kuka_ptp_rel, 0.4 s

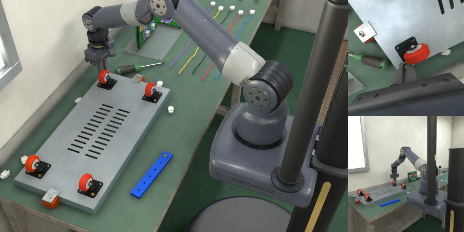R joints 11 68 47 0 65 1, 668 -118 29, 0 0 -100, 21 98 0, 8. Torso joints 582. Base. Camera -57 944 1049, 27 -66 -70, -92 -39 0

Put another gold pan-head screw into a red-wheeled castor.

PTP_REL {A1 -0.03, A2 0.10, A3 0.13, A4 0.00, A5 -0.22, A6 0.03}
GRIP(0.0)
